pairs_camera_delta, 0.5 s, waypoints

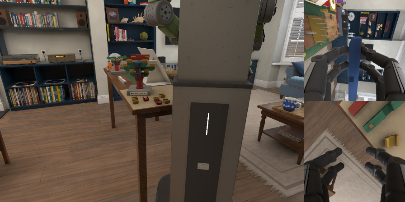R 607 -144 1225, 1 94 33, -94 -11 34, 48, tips 18 -32 146, 18 32 147, -18 32 147, -18 -31 147. L 325 -443 1316, -30 -22 93, -4 -97 -24, 18, tips 18 17 146, 18 -17 146, -18 -18 146, -18 17 146. Base. Camera 1158, -1 -94 -33

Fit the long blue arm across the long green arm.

R: position x=+0 y=+0 z=+0 grip=+1 thumb thumb_x=+0 thumb_y=+0 thumb_z=+0 index index_x=+0 index_y=-1 index_z=+0 middle middle_x=+0 middle_y=+0 middle_z=+0 ring ring_x=+0 ring_y=+0 ring_z=+0 | L: position x=-5 y=-3 z=+8 rotation rx=+5.1 ry=-0.6 rz=+1.7 grip=-15 thumb thumb_x=+0 thumb_y=-13 thumb_z=-5 index index_x=+0 index_y=+21 index_z=-9 middle middle_x=+0 middle_y=+21 middle_z=-9 ring ring_x=+0 ring_y=-20 ring_z=-9 | base forward=+0 left=+0 turn_left=+0.0
